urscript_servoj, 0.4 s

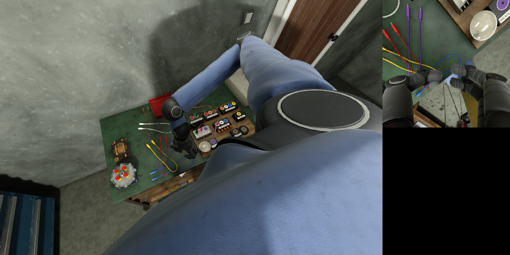R joints 68 49 -107 138 -78 -35 -32, 383 -222 946, 0 0 -100, -87 -49 0, 16, tips 0 -20 159, 15 19 160, -15 19 160. Torso joints 941. Base. Head -39 58. Camera 108 -52 1742, 41 -33 -85, -63 -77 0
servoj([1.1830, 0.8522, -1.8632, 2.4034, -1.3580, -0.6076, -0.5523])
rq_move(227)
set_thumb([0.000, -0.020, 0.159])
set_index([0.015, 0.019, 0.160])
set_middle([-0.015, 0.019, 0.160])
set_torso([0.941])
set_base([0.000, 0.000, 0.0000])
set_head([-0.6877, 1.0125])

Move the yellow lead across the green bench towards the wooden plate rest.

servoj([1.2913, 0.7028, -2.0688, 2.3782, -1.2234, -0.6322, -1.1553])
rq_move(228)
set_index([0.015, 0.019, 0.161])
set_base([0.000, 0.000, -0.0005])
set_head([-0.6859, 1.0123])
